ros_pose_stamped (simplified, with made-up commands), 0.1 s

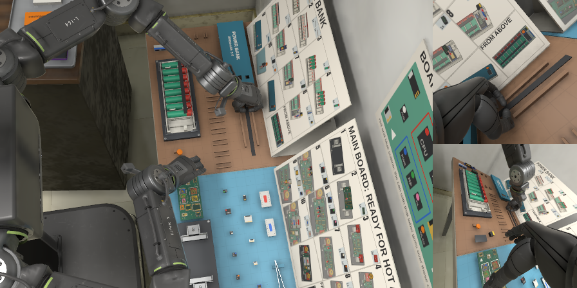R 412 27 936, 0 0 -100, 76 65 0, 81, tips 13 -10 103, 18 89 104, 3 90 105, -10 90 102, -24 88 86. L 621 225 847, -3 0 -100, -100 4 3, 1, tips 14 -29 90, 16 -48 91, 6 -37 58, -8 -34 52, -18 -33 47. Base. Camera 417 -417 2140, 7 39 -92, 99 -16 1
right_pose: {position: {x: 0.4122, y: 0.0266, z: 0.9359}, orientation: {x: -0.421, y: -0.907, z: -0.003, w: 0.000}}
right_gripper: {position: 0.0806}
right_thumb: {thumb_x: 0.0126, thumb_y: -0.0104, thumb_z: 0.1033}
right_index: {index_x: 0.0177, index_y: 0.0890, index_z: 0.1043}
right_middle: {middle_x: 0.0034, middle_y: 0.0896, middle_z: 0.1053}
right_ring: {ring_x: -0.0105, ring_y: 0.0899, ring_z: 0.1022}
right_little: {little_x: -0.0236, little_y: 0.0879, little_z: 0.0857}
left_pose: {position: {x: 0.6210, y: 0.2245, z: 0.8471}, orientation: {x: 0.693, y: -0.721, z: -0.010, w: 0.013}}
left_gripper: {position: 0.0008}
left_thumb: {thumb_x: 0.0144, thumb_y: -0.0292, thumb_z: 0.0901}
left_index: {index_x: 0.0156, index_y: -0.0480, index_z: 0.0908}
left_middle: {middle_x: 0.0057, middle_y: -0.0372, middle_z: 0.0577}
left_ring: {ring_x: -0.0083, ring_y: -0.0336, ring_z: 0.0517}
left_little: {little_x: -0.0176, little_y: -0.0331, little_z: 0.0470}
base: {forward: 0.0000, left: 0.0000, turn_left: 0.000}

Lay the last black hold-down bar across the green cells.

right_pose: {position: {x: 0.4124, y: 0.0268, z: 0.9358}, orientation: {x: -0.421, y: -0.907, z: -0.002, w: 0.000}}
right_thumb: {thumb_x: 0.0125, thumb_y: -0.0103, thumb_z: 0.1033}
right_index: {index_x: 0.0178, index_y: 0.0890, index_z: 0.1043}
right_middle: {middle_x: 0.0033, middle_y: 0.0896, middle_z: 0.1053}
right_ring: {ring_x: -0.0106, ring_y: 0.0899, ring_z: 0.1022}
right_little: {little_x: -0.0237, little_y: 0.0878, little_z: 0.0858}
left_pose: {position: {x: 0.6202, y: 0.2249, z: 0.8455}, orientation: {x: 0.692, y: -0.721, z: -0.011, w: 0.014}}
left_gripper: {position: 0.0000}
left_thumb: {thumb_x: 0.0150, thumb_y: -0.0332, thumb_z: 0.0882}
left_index: {index_x: 0.0163, index_y: -0.0437, index_z: 0.0891}
left_middle: {middle_x: 0.0057, middle_y: -0.0372, middle_z: 0.0552}
left_ring: {ring_x: -0.0083, ring_y: -0.0345, ring_z: 0.0488}
left_little: {little_x: -0.0179, little_y: -0.0341, little_z: 0.0443}
base: {forward: 0.0000, left: 0.0001, turn_left: 0.000}
